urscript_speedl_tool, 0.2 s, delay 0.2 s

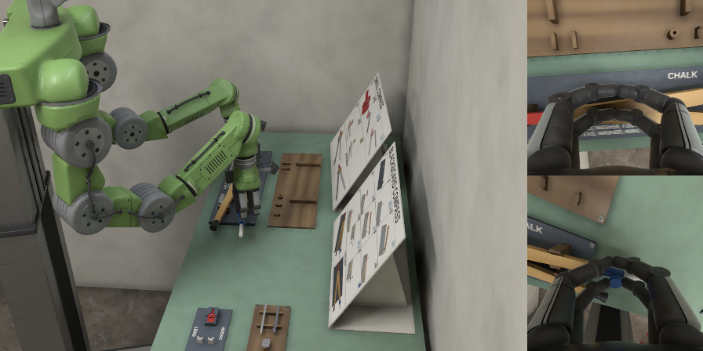R -80 969 1458, -1 100 -1, 28 -1 -96, 0, tips 18 -8 143, 18 3 142, -18 15 146, -18 -15 145. L -71 991 1752, 30 95 -7, -21 0 -98, 0, tips 18 8 130, 18 -5 130, -18 -6 129, -18 7 129. Base. Camera 1035, -2 51 86, 100 4 0

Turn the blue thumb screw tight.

speedl(in_tool([-0.007, 0.035, -0.002, -0.01, -0.03, 2.07]), a=5) # right
rq_move(239) # right
set_thumb([0.000, -0.001, 0.003]) # right
set_index([0.000, 0.000, 0.000]) # right
set_middle([0.000, -0.005, 0.001]) # right
set_ring([0.000, 0.006, 0.001]) # right
speedl(in_tool([0.000, 0.000, 0.000, 0.00, 0.00, 0.00]), a=5) # left
rq_move(255) # left
set_thumb([0.000, 0.000, 0.000]) # left
set_index([0.000, 0.000, 0.000]) # left
set_middle([0.000, 0.000, 0.000]) # left
set_ring([0.000, 0.000, 0.000]) # left
set_base([0.000, 0.000, 0.00])
